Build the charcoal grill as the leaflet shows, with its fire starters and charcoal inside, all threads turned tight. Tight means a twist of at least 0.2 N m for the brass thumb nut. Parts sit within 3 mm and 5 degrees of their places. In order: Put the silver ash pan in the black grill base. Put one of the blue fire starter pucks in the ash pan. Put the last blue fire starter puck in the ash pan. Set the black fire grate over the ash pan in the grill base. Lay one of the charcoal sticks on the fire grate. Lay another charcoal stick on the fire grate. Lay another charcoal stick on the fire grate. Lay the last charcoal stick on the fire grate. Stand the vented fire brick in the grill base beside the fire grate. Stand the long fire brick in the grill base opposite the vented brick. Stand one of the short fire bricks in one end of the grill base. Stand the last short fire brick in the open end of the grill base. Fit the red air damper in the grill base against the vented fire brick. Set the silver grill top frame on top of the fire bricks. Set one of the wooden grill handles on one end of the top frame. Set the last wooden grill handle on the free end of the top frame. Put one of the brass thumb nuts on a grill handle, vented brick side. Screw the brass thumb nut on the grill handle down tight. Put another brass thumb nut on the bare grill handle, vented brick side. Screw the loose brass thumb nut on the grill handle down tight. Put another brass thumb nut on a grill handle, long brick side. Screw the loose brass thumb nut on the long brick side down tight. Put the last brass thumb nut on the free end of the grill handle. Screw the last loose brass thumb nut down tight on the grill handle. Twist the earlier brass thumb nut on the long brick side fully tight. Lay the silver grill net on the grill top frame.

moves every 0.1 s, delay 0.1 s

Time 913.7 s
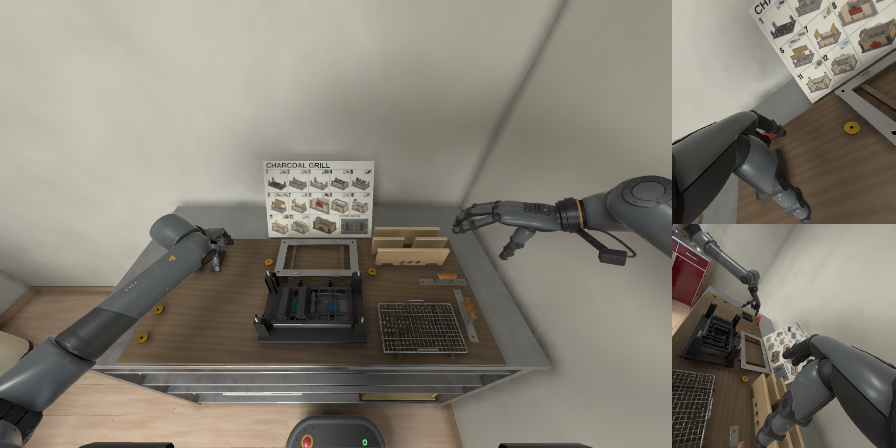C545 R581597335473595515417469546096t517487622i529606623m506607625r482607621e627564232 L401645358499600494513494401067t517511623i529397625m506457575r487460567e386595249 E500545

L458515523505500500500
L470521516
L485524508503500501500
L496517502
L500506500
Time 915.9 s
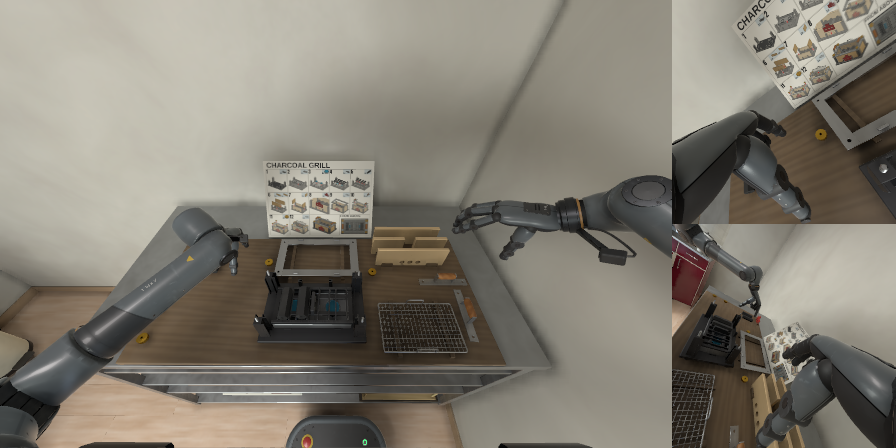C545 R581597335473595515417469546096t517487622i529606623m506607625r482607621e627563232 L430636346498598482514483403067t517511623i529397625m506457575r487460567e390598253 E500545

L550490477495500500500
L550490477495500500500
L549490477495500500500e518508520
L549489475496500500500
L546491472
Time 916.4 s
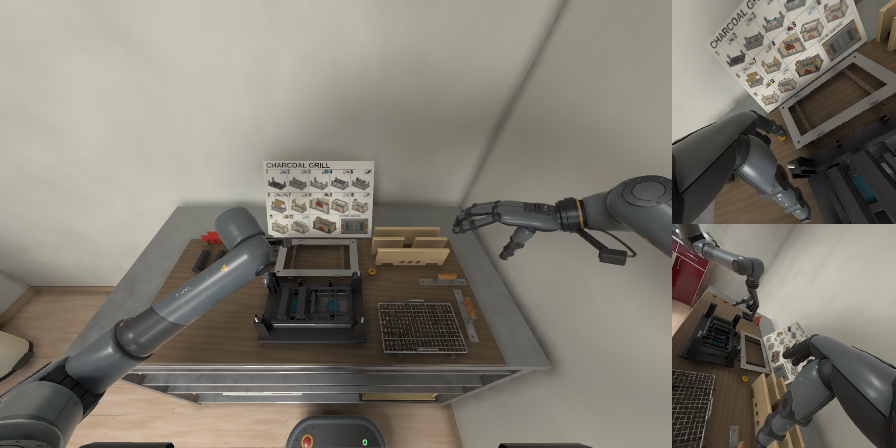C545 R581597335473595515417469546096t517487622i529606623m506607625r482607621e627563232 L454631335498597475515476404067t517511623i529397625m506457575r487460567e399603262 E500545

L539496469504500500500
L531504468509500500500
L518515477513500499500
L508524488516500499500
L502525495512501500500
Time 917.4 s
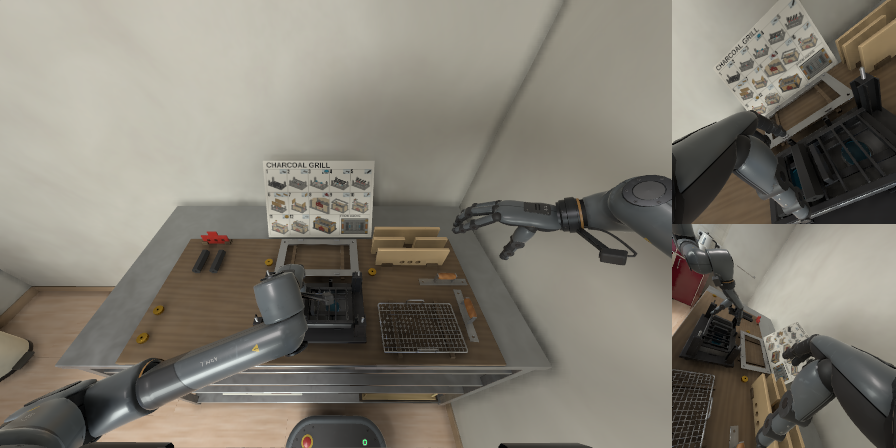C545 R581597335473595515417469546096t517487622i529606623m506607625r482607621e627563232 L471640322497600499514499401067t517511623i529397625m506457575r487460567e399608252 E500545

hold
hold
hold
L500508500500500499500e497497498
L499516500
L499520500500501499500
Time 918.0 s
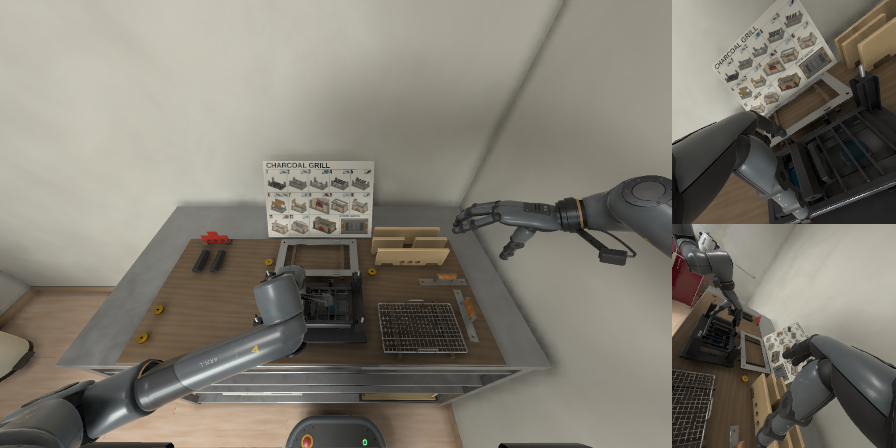C545 R581597335473595515417469546096t517487622i529606623m506607625r482607621e627564232 L471644322498600499515499401067t517511623i529397625m506457575r487460567e399608252 E500545

L500519500
L500514500
L500509500
hold
L500501500
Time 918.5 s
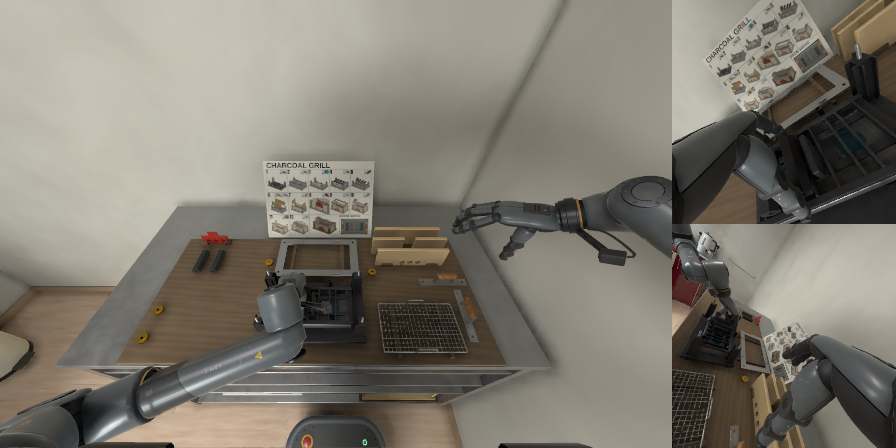C545 R581597335473595515417469546096t517487622i529606623m506607625r482607621e627564232 L471651322498600499514499401067t517511623i529397625m506457575r487460567e399608250 E500545

hold
Lt500494501i499506500
hold
Li499505500
Lt500502500i499505500
Li500501500
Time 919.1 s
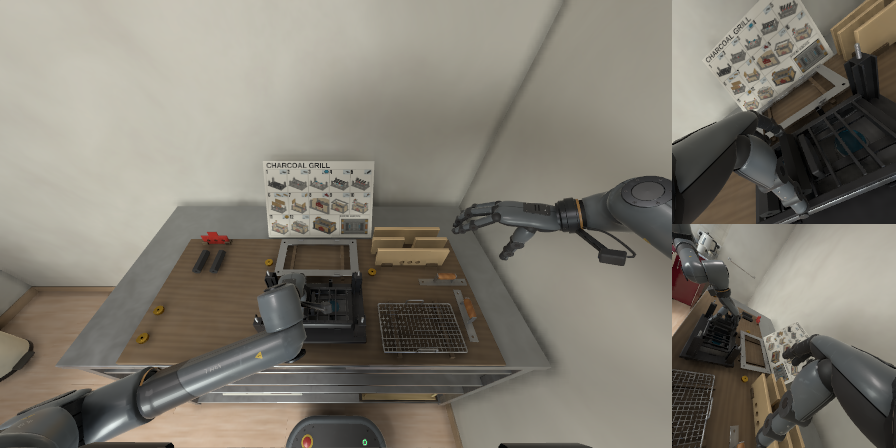C545 R581597335473595515417469546096t517487622i529606623m506607625r482607621e627564232 L471651322498600499514499401060t517507623i528404625m506457575r487460567e399608250 E500545

Lt500498501i499505501m500500499r500500499
Lt500492502i499509501m500500497r500500497
Lt500487503i499513501
Lm500500497r500500497
Lm500500497r500500497
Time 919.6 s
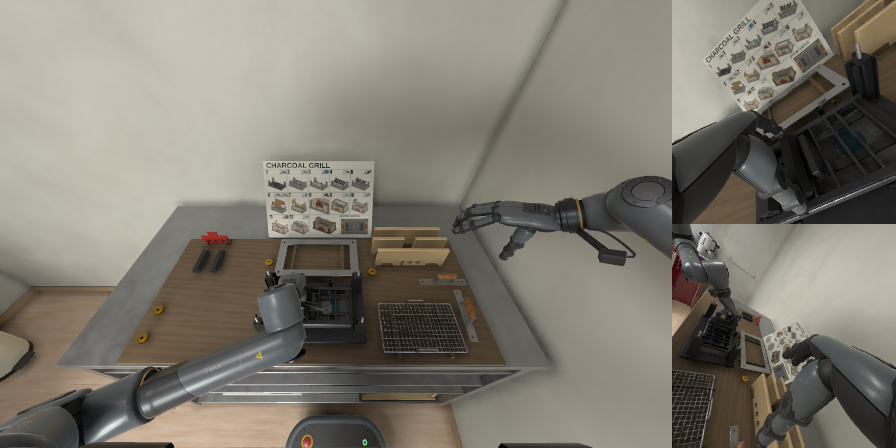C545 R581597335473595515417469546096t517487622i529606623m506607625r482607621e627564232 L471651322498600499514499401057t516506624i528407625m506456572r487460564e399608250 E500545

Lm500500497r500500497
Lt502489502m500500497r500500497
Lm500500497r500500497
L500497499
L500490498i499512501m500500497r500499497
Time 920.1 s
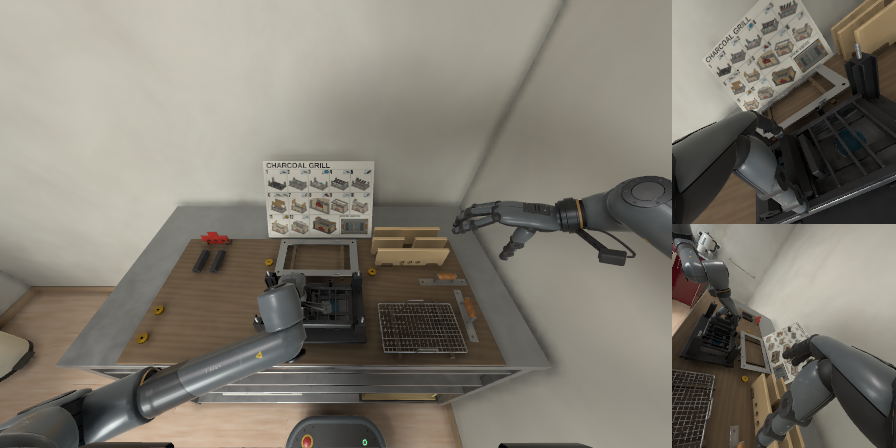C545 R581597335473595515417469546096t517487622i529606623m506607625r482607621e627564232 L471650322498600499514499401056t516505624i528407625m506456567r487459559e399608250 E500545

L500488498
L500493499500500499500
Lm500499498r500499499
hold
hold
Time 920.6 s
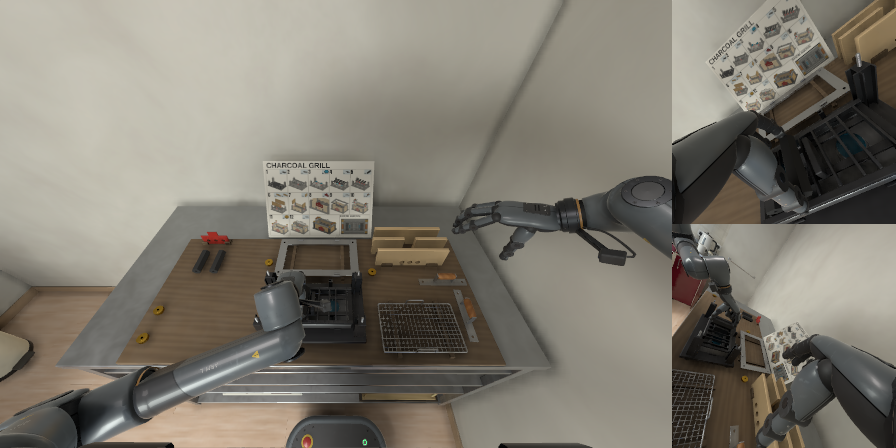C545 R581597335473595515417469546096t517487622i529606623m506607625r482607621e627564232 L471647321499600499514499401057t516505624i528408626m506455564r486458557e398608250 E500545

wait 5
L499500500
L499502501501500500500
L500504501
L500505500
L500505500
L500505500
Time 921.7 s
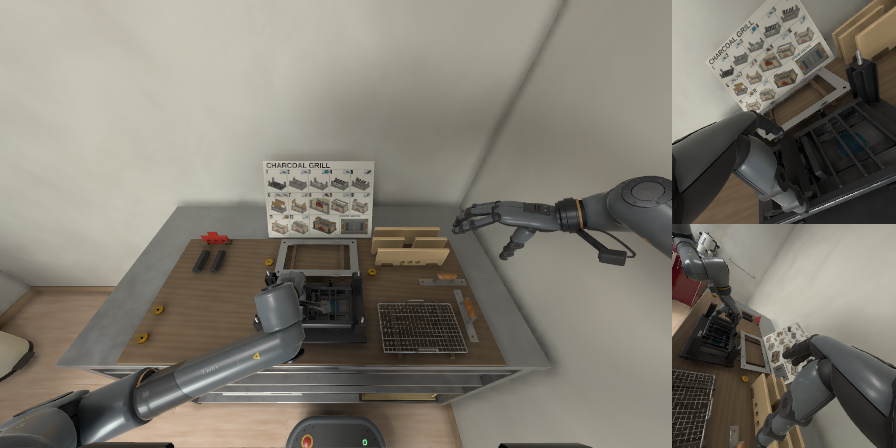C545 R581597335473595515417469546096t517487622i529606623m506607625r482607621e627564232 L471649322499600500514500401057t516505624i528408626m506455564r486458557e398608249 E500545

L500504500
L500504500
L500503500
hold
hold
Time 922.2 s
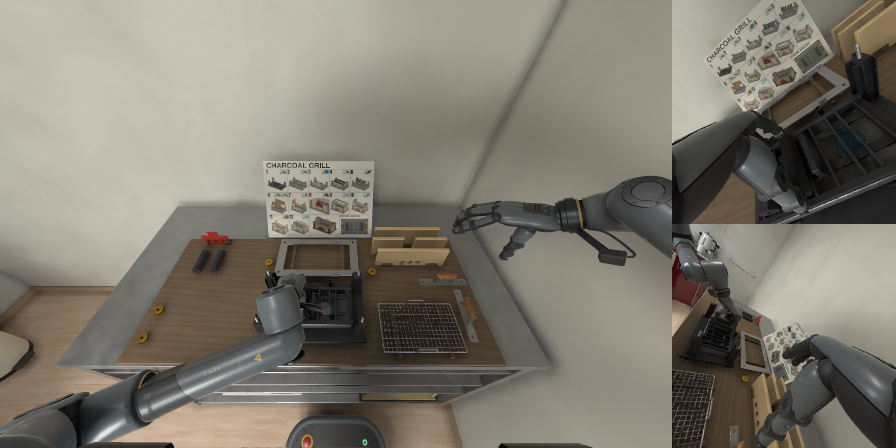C545 R581597335473595515417469546096t517487622i529606623m506607625r482607621e627564232 L471651322499600500514500401059t516507624i528407625m506455564r486458557e399608249 E500545

Lt501495501i500506500
Lt500501500i500501500
Li500499500
Lt500501500i500498501
Lt500501500i500498501
Lt500502499i500498500
Lt501505498i501492498m500501504r500501504
Li501492498m500501507r500501505
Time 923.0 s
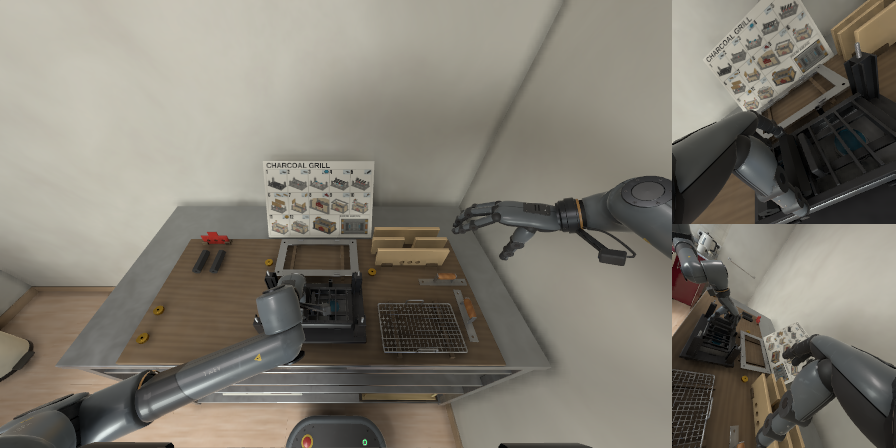C545 R581597335473595515417469546096t517487622i529606623m506607625r482607621e627564232 L471651322499600500514500401063t516509623i528402625m506456564r487458557e399608249 E500545

Lm500501507r500500506
Lt500502500i500497500m500500506r500501506
Lm500500504
Lm500500503r500501503
hold
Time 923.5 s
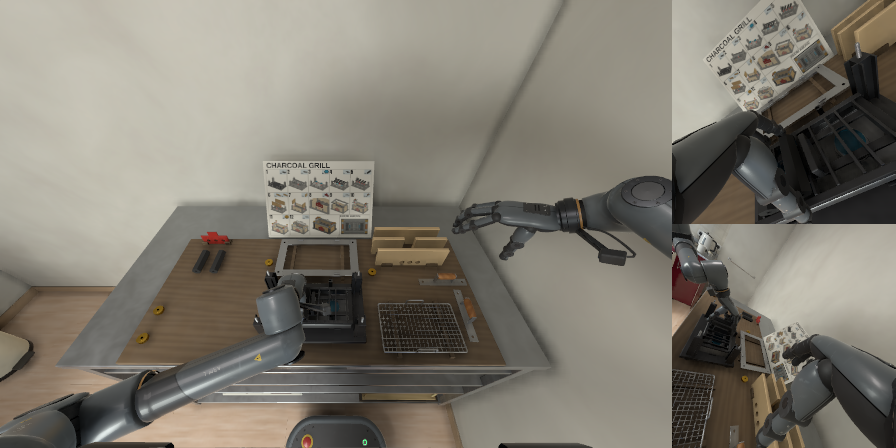C545 R581597335473595515417469546096t517487622i529606623m506607625r482607621e627564232 L471651322499600500514500401070t517513622i529396624m506457574r487460566e399608249 E500545

L500497500r500500501
L500487500e498498506
L499475500499499501500i500498499e499497510
L499463501494499501500e503497517
L499457503488500500500t500498501i500499500
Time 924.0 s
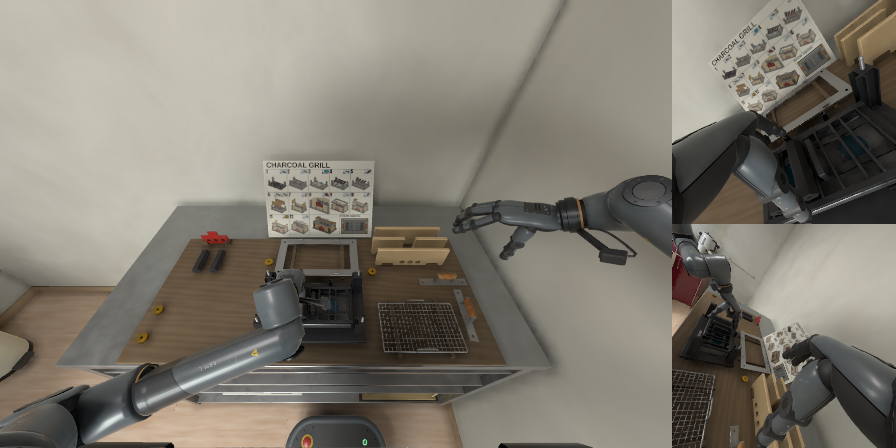C545 R581597335473595515417469546096t517487622i529606623m506607625r482607621e627563232 L471641322499600496515497401069t517513622i529398625m506457574r487460566e399607253 E500545

L494461509485501500500t500496501i500502501
L487471517484501500500t500498501i500499500
L475488526488500501500t500496501i500503501
L465502532493500500500t500501500i500498499
L458510530499500500500
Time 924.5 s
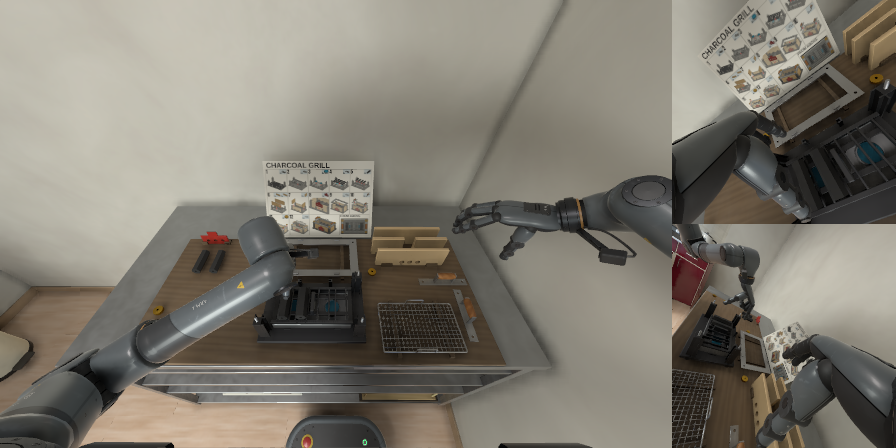C545 R581597335473595515417469546096t517487622i529606623m506607625r482607621e627564232 L461630331499597474514474404064t517509623i528399625m506457574r487460566e400604262 E500545

L454511525503500500500
L453512522505500500500
L453512521506500500500
L453512522506500500500
L453512522505500500500
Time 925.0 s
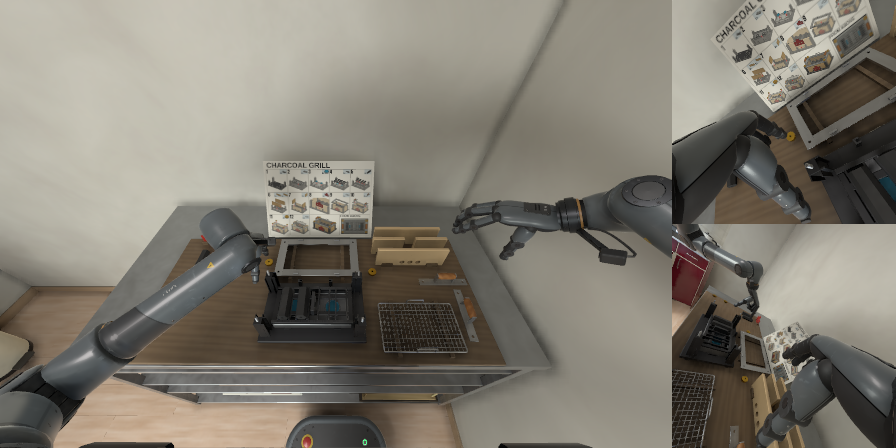C545 R581597335473595515417469546096t517487622i529606623m506607625r482607621e627564232 L433637345499598482513482403065t517511623i528401626m506457574r487460566e391599254 E500545

L453512522505500501500e488489490
L453512521505500501500
L453511521506500500500
L453512521506499500500
L453511521505499500500
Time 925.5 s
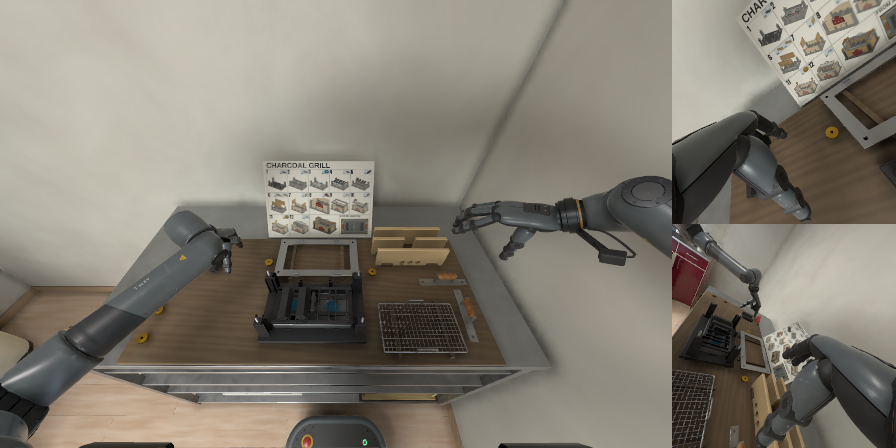C545 R581597335473595515417469546096t517487622i529606623m506607625r482607621e627564232 L410643355499599490513490401065t517511623i528401626m506457574r487460566e386595250 E500545

L454512522505500500500
L455514522505500500500
L459517519505500501500
L473521512505500501500
L487522505504500500500
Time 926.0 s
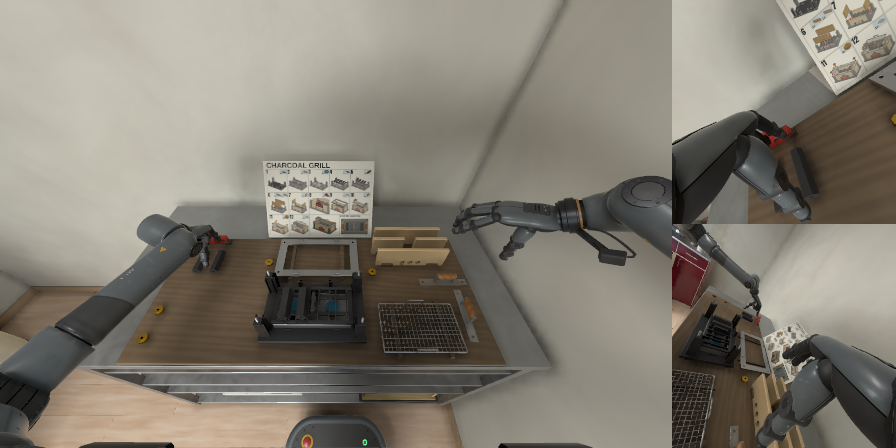C545 R581597335473595515417469546096t517487622i529606623m506607625r482607621e627564232 L389651365499600498513498401065t517511623i528401626m506457574r487460566e387594252 E500545

L496515501
hold
hold
hold
hold
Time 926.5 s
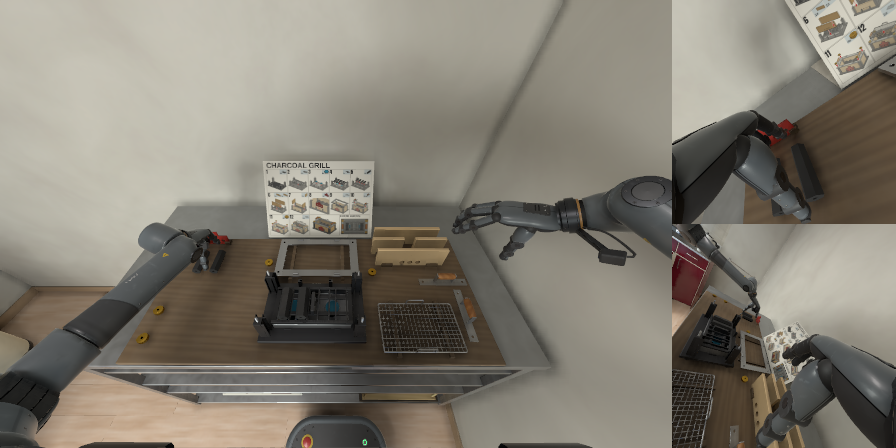C545 R581597335473595515417469546096t517487622i529606623m506607625r482607621e627564232 L387655365499600500513500401065t517511623i528401626m506457574r487460566e388596252 E500545

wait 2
L501508500
L501516500
L501520500
L501519500
L501515500
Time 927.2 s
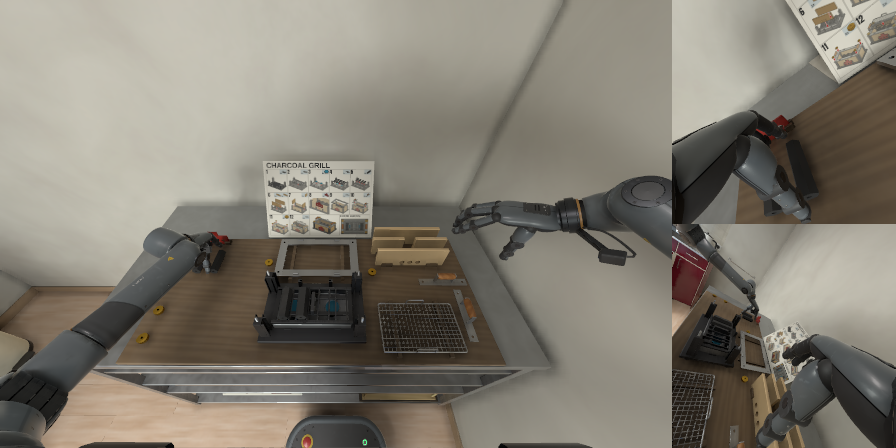C545 R581597335473595515417469546096t517487622i529606623m506607625r482607621e627564232 L388662365499600500513500401065t517511623i528401626m506457574r487460566e390599253 E500545

L500509499
L500504500
hold
Li501495498
Lt500496501i500499499
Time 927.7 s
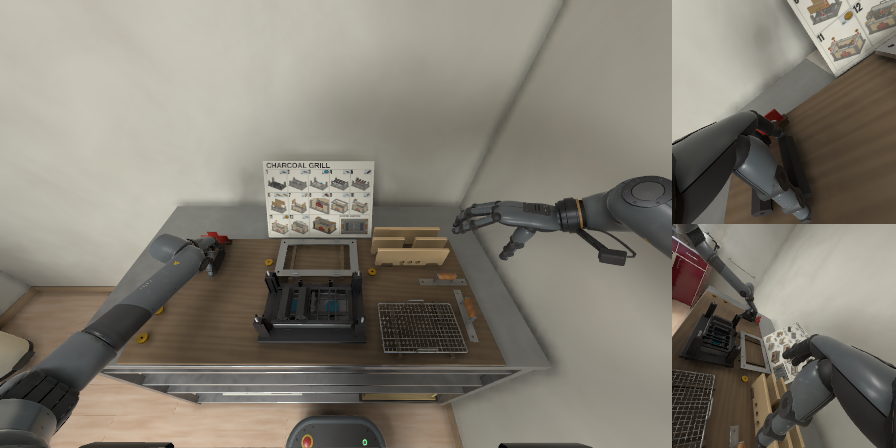C545 R581597335473595515417469546096t517487622i529606623m506607625r482607621e627564232 L388665365499600500513500401065t517511623i528401626m506457574r487460566e391599254 E500545

Lt500494501i500502499
hold
Lt500495501i500501500
Lt500490501i500506501m500500498r500500498
Lt500485502i499512502m500500497r500500497
Lt500487501m500500497
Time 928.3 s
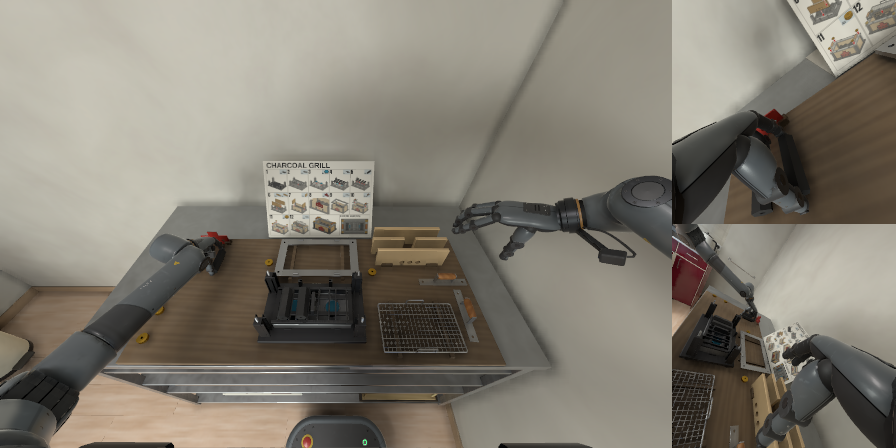C545 R581597335473595515417469546096t517487622i529606623m506607625r482607621e627564232 L388665365499600500513500401055t517502624i528404626m506457573r487460565e391599254 E500545

Lm500500497r500500497
Lm500500497r500500497
Lt502490501m500500497
Lm500500497r500500497
hold
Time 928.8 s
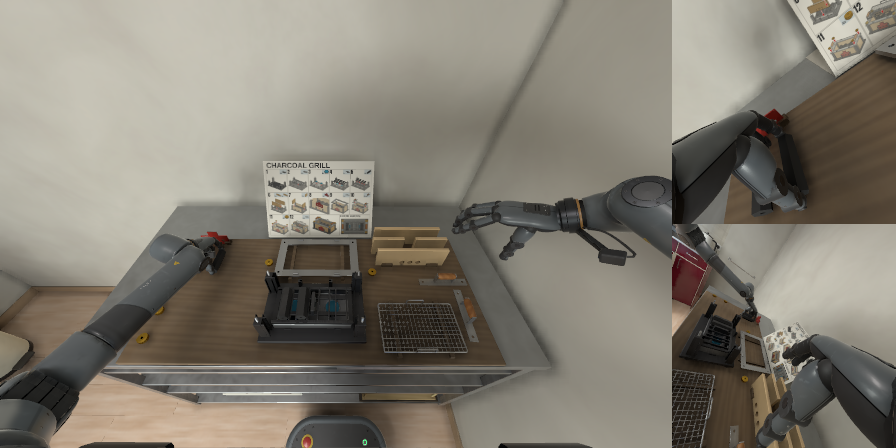C545 R581597335473595515417469546096t517487622i529606623m506607625r482607621e627564232 L388665365499600500513500401053t516501624i528405626m506457568r487460561e391599254 E500545

Lm500500497r500499497
L500498499
L500488499
L500475500m500499498r500499499
L502464500499501500500
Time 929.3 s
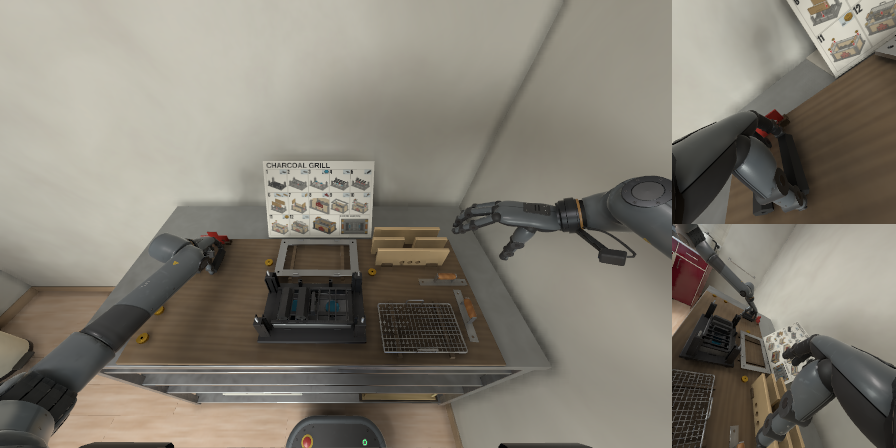C545 R581597335473595515417469546096t517487622i529606623m506607625r482607621e627564232 L388662365499600500514500401054t516501624i528405626m506457565r487459558e390598253 E500545

L506458498498500500500e486483499
L518458494497500500500
L531463489496500500500
L541472485495500500500
L547479483495500500500
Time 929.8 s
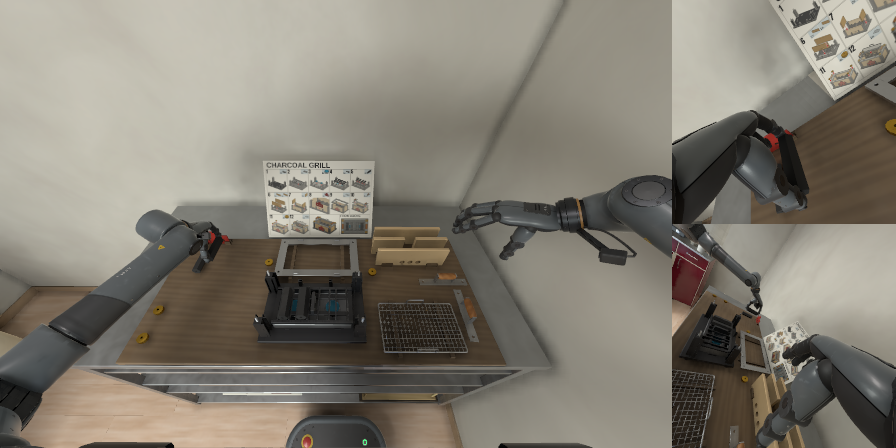C545 R581597335473595515417469546096t517487622i529606623m506607625r482607621e627563232 L400640361498600494513495401054t516501624i528405626m506456564r487458557e385592252 E500545

L550483482496500500500
L550483482496500500500
L550483482495500499500
L550484482495500499500
L549484482496501500500
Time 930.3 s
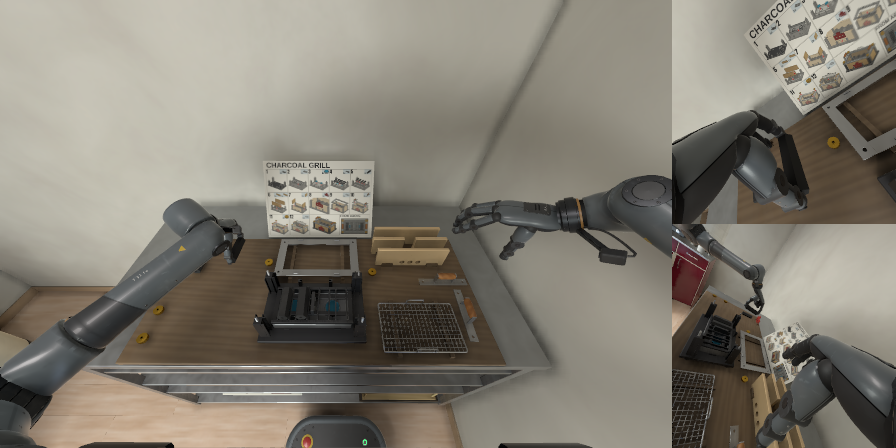C545 R581597335473595515417469546096t517487622i529606623m506607625r482607621e627563232 L427631352499599487514487402054t516501624i528405626m506456564r487458557e388595255 E500545

L549484482496501500500e511504518
L550483482495500500500e514504522
L550483482495500500500e518506524
L549483482496500500500e521506525
L549484482496500500500
